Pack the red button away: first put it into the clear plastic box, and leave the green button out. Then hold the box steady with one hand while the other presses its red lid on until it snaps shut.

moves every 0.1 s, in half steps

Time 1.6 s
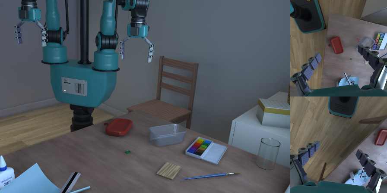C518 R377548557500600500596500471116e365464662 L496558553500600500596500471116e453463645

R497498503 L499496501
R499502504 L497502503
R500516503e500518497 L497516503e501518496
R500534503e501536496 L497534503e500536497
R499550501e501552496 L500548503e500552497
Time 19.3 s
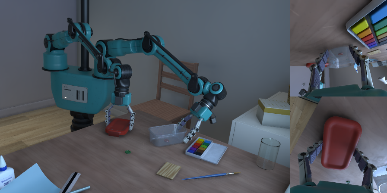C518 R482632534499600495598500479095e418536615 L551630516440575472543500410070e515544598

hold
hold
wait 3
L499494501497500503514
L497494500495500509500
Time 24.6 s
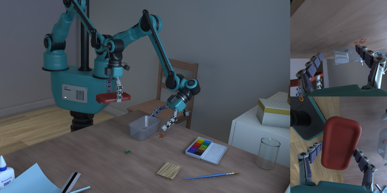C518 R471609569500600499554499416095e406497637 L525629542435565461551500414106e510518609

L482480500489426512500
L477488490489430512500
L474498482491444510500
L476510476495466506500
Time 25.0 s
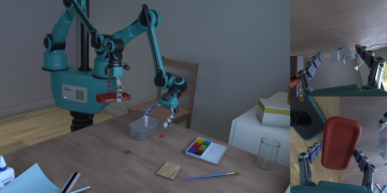C518 R470608569500600499554499416095e406497637 L522628540451559435580500440106e509513612

L480512477
L488510484
hold
hold
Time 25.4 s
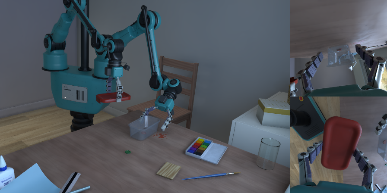C518 R471609569500600499554499416095e406497637 L519630537455558431584500446106e508514610

hold
L499496501500500500466
hold
hold
hold
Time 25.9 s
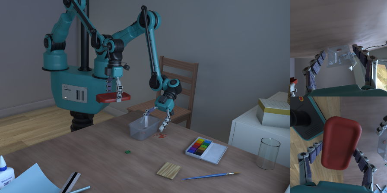C518 R471608569500600499554499416095e406497637 L519630537455558432584500446080e508514610

hold
hold
hold
L497496503499500499496
hold
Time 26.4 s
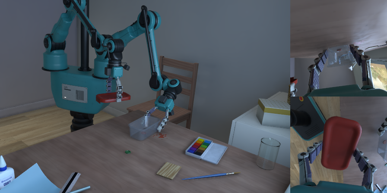C518 R471608569500600499554499416095e406497637 L519630537455558431584500446075e508514610

hold
hold
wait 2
L488496513500512500500
L476496527500526500500
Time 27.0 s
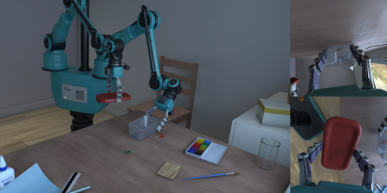C518 R471608569500600499554499416095e406497637 L518630538454558433582500443075e508514610

L464496540500538500500
L457496548500546500500
L453496552500550500500
L455496551500548500500
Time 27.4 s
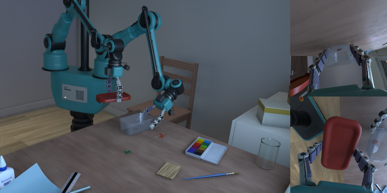C518 R471608569500600499554499416095e406497637 L512630545439558446566500425075e509515610

L461496543500540500500
L471496533500532500500
L481496521
hold
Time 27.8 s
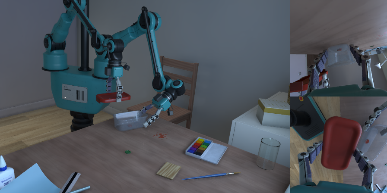C518 R471608569500600499554499416095e406497637 L507630550430558457552500415075e509515609

hold
hold
hold
R515496484
R531496463500502500500
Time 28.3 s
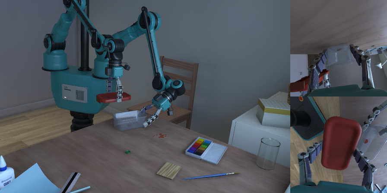C518 R472608568500600499554499416095e406498636 L507630550430558458552500415075e509515609

R554496433
R570496413501504499500
R582496399
R585498396
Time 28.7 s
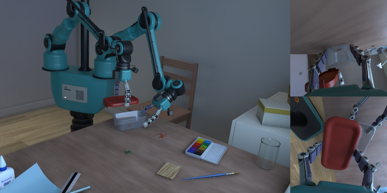C518 R483608554499600501552501415095e413509629 L507630550430558458552500415075e509515609

R578508407497502497500
R562520424497504497500
R540530453
R519534476
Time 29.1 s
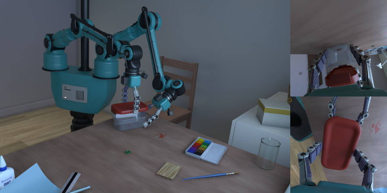C518 R493612542500600501551501414095e420530620 L507630550430558458552500415075e509515609

R507524493
R500512500
hold
hold
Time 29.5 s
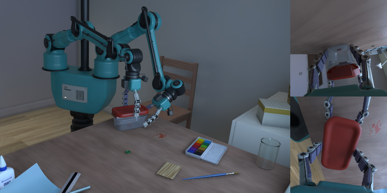C518 R493615542500600500551500414095e421533619 L507630550430558458552500415075e509515609

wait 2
R499500504
R499506504
R499510504500498500500
R497510503
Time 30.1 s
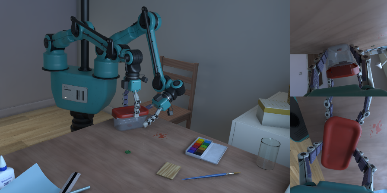C518 R494616542500600500551500414095e421534619 L507630550430558458552500415075e509515609

R497510503
R496510502
R497508500
R501506499
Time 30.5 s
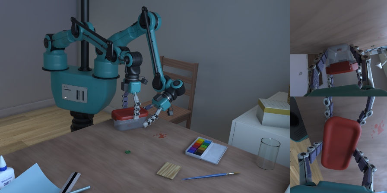C518 R493618542501600500552500414095e421534619 L507630550430558458552500415075e509515609

R503502503
R503502505
R500502508
R496500507500500500500
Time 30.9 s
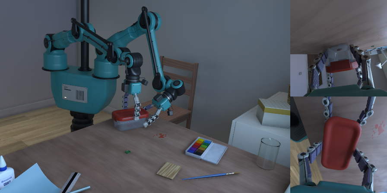C518 R494619542500600500551500414095e421535619 L507630550430558457552500415075e509515609

R493500505
R494500500
R497504500 L499496501499500501500
R499506501
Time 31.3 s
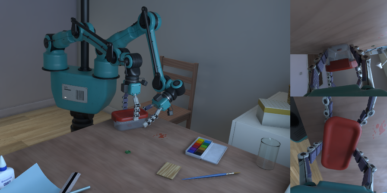C518 R493620542500600500551500414095e421535619 L507630550430558458552500414075e509515609

R500510503
R500510503
R500510503
hold
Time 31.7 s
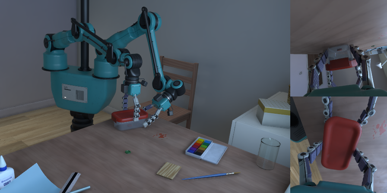C518 R493620542501600500551500414096e421536619 L507630550430557458552500415075e509516609

hold
R500516503
R499522501
R499526501
R499528501
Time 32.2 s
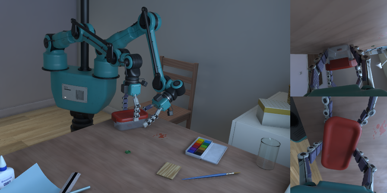C518 R493621542500600500551500414096e421536618 L507630550430557458552500415075e509516609

R499530501
R500530503
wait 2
R499520501
R499508501
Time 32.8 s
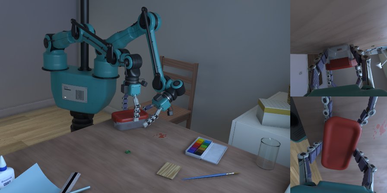C518 R493621542501600500552500414096e422537618 L507630550430557457552500415075e509516609

R499502501
R499500501
R499498501
hold
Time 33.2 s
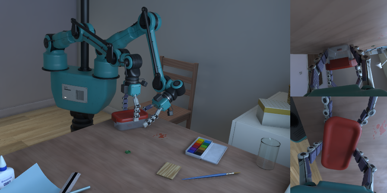C518 R493621542501600500551500414095e421536619 L507630550430557458552500415075e509516609

hold
R497496503500500500500
hold
hold
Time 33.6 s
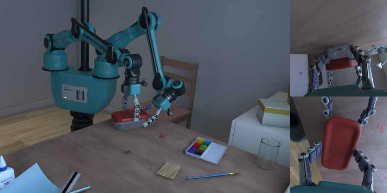C518 R493620542501600500551500414095e421535619 L507630550430557458552500414075e509515609

hold
R499496501500500500521 L499496501500500500531
hold
hold
hold
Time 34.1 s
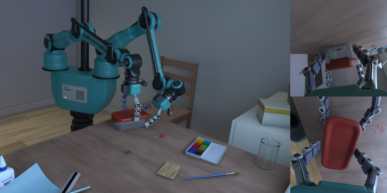C518 R493620542501600500551500414116e421535619 L507630550430557458552500414103e509515609

hold
hold
R499496504
R499478504
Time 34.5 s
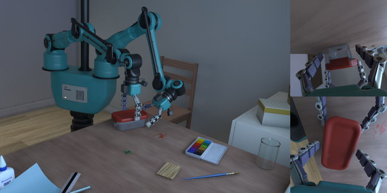C518 R493620542501600500551500414116e421535619 L507630550430557458552500414106e509515609

R497456506 L500496503
R487434515 L515484511
R475424528 L532470521
R469432534 L550454534
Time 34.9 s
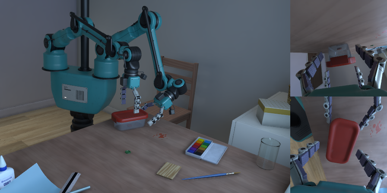C518 R491611544501600500551500414116e420528621 L510628552430557458552500414106e509514611

R472446531 L560444541
R481466521 L557448538
R489482512 L548458530
L531472520
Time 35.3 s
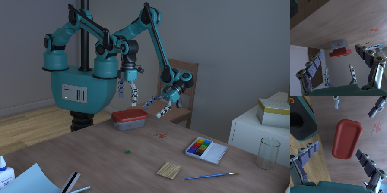C518 R488606547501600500551499414116e417519624 L519620557430557458552500414106e510510617

hold
hold
hold
hold
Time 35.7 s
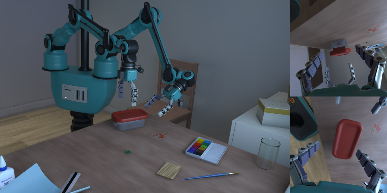C518 R488606547501600500551500414116e416519624 L520619558430557458552500414106e510509618

hold
hold
hold
hold
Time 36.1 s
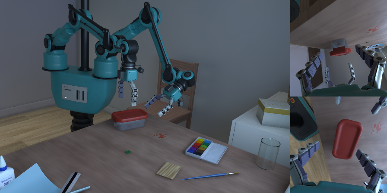C518 R488606547501600500551500414116e416519624 L520619558430557458552500414106e510509618

hold
hold
hold
hold
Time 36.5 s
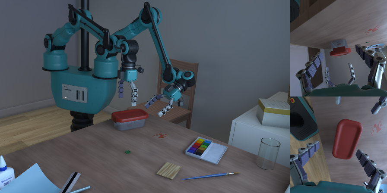C518 R488606547501600500551500414116e416519624 L520619558430557458552500414106e510509618

done
